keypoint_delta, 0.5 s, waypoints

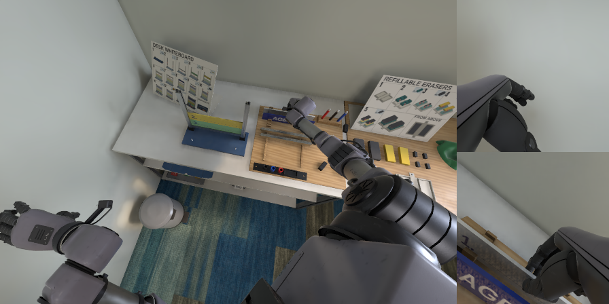R 351 810 608, 1 100 3, 17 -3 98, 5, tips 15 38 125, 21 57 125, 5 57 125, -11 40 66, -27 38 59. L -475 472 34, -66 71 26, 72 69 -9, 96, tips 15 12 123, 26 -105 124, 5 -106 125, -16 -106 122, -40 -102 103. Base. Camera 869, 0 92 40, 100 0 0

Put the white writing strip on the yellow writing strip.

R500474500500499505499500496t505532484i499483493m500485492r500500497l500500498 B500500500
